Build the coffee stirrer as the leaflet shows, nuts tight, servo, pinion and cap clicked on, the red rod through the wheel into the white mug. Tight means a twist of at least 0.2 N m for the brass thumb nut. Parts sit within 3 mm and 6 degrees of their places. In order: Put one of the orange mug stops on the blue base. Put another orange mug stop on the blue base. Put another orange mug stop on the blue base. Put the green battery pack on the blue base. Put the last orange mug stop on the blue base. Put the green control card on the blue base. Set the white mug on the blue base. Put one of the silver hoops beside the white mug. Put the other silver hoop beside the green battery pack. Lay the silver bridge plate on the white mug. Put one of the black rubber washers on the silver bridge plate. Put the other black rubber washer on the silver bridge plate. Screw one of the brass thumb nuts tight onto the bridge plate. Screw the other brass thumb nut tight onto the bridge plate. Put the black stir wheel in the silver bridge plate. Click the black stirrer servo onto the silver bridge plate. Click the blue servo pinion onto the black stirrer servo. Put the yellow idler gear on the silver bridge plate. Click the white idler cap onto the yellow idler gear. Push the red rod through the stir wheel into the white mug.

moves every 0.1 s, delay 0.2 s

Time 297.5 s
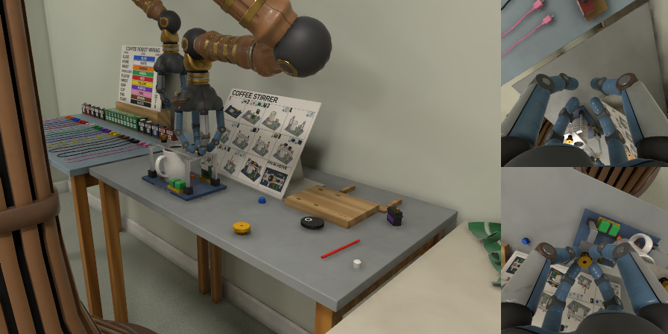C518 R467580535500600500467500594026t500478679i524500679m500523679r478500679e527509450 L429565637500600500549500587036t500528679i528500679m500473679r472500678e348429649

Rt500499499i495500500m500499499r501500499
Rt500505497i494500497m500492496r508500496
Rt500511494i486500492m500483491r516500491
Rt500513493i484500489m500481489r519500489
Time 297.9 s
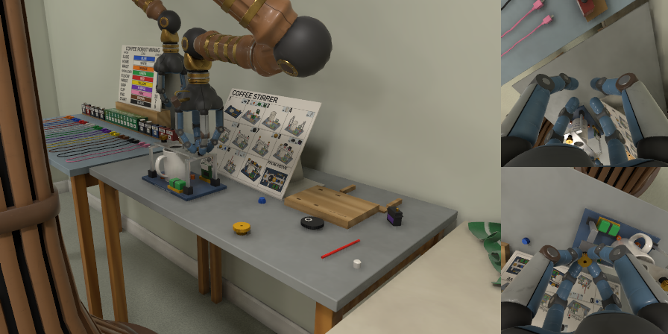C518 R467580535500600500467500594021t500480680i520500680m500521680r480500680e527509450 L429565637500600500549499587036t500528679i528500679m500473679r472500678e348429649

Rt500511495i486500492m500483491r516500491
R500499499500505500500t500511494i486500492
R500499499500512500500m499484491
R500499499500516500500
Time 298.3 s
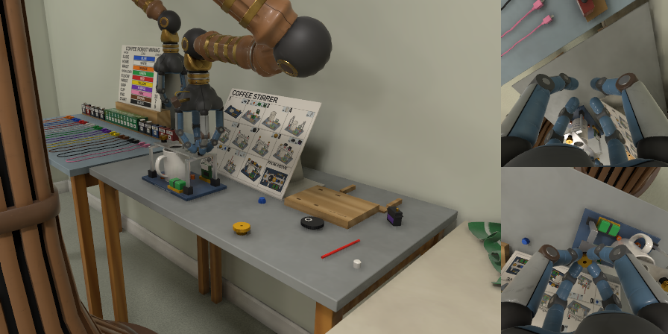C518 R467580535500600500468500595018t500482679i519500678m501519679r482500679e527509450 L429565637500600500549500587036t500528679i528500679m500473679r472500678e348429649

R499499499500516500500
R499500499500516500500t500512493i483503490m496481489r517497490
R500500498501516500500t500514492i481504489m495479488r519496489
R500499499501516500500t500515492i479505488m494478487r521495488
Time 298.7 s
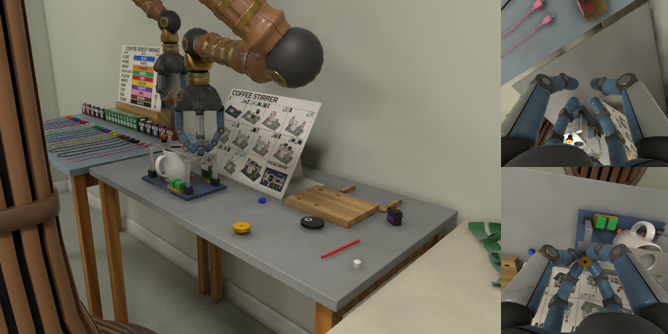C518 R467580535500600500490500600018t500482679i520497678m503519679r482502679e523514447 L429565637500600500549499587036t500528679i528500679m500473679r472500678e348428649

R500499499500516500500i479506488
R500500499500500500500i480508488m492478486r521493487
hold
R500499499
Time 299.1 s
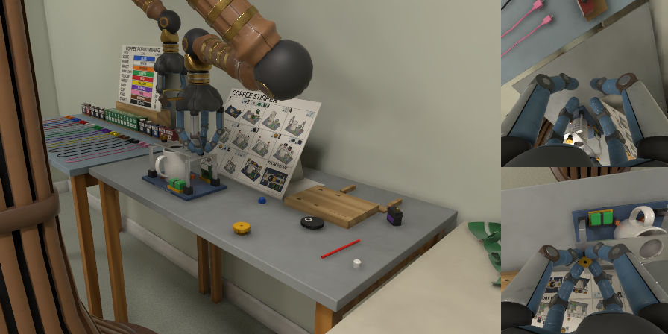C518 R467581535500600500511500599017t500482678i519496678m504519679r482503678e518519444 L429565637500600500549499587036t500528679i528500679m500473679r472500678e348429649

Ri480509488m493478487r521493487
hold
hold
R500499499500503500500t500521487i471509481m494469480r530494480
R500499499500506500500t500523486i469509479m494467478r532494478
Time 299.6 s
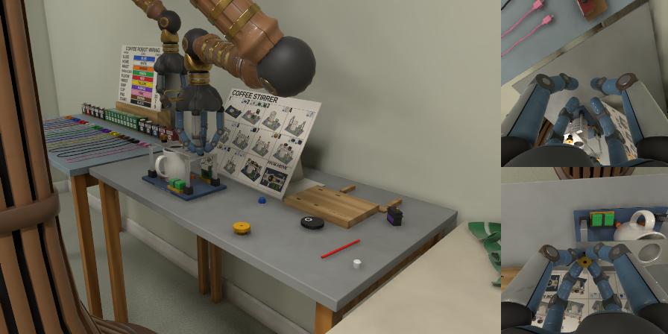C518 R467580535500600500505500600018t500482679i519497678m502519679r482501679e519518445 L429565637500600500549500587036t500528679i528500679m500473679r472500678e348429649

R500499499500507500500t500523485i469506478m494467477
R500499499501508500500
R500499499501507500500
R500499499500505500500
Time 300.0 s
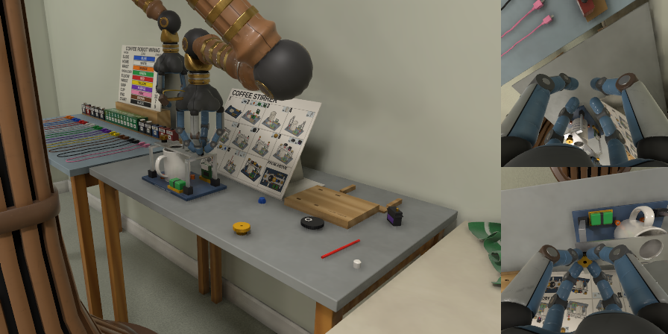C518 R467581535500600500513500599017t500482678i519499678m502519678r482501678e518519444 L429565637500600500549500587036t500528679i528500679m500473679r472500678e348429649

R500500499500499500500m493466477r532493477
hold
R500499499
hold
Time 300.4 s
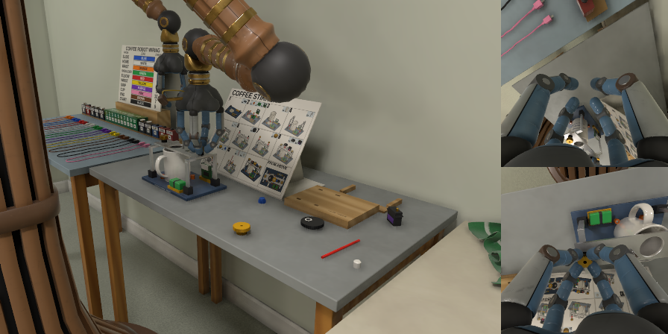C518 R467581535500600500515500599017t500482678i519500678m502519678r483501678e517520443 L429565637500600500549499587036t500528679i528500679m500473679r472500678e348429649

hold
R500499499500504500500
R500499499500507500500i469507479m492467477r532492478
R500499499500508500500
R500499499500509500500
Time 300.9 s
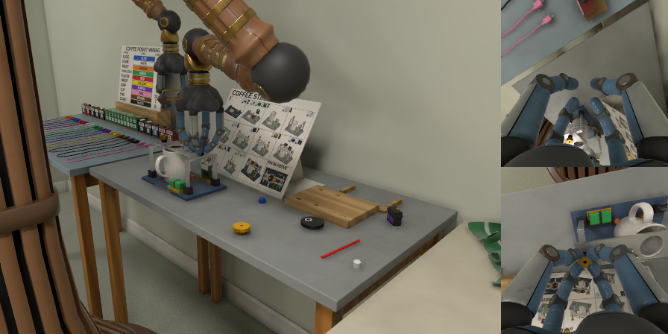C518 R467581535500600500518500598017t500482678i519499678m502519678r483501678e517520443 L429565637500600500549500587036t500528679i528500679m500473679r472500678e348429649

R500500499500509500500
R499500499501508500500
R500499499501506500500
R500499499500505500500
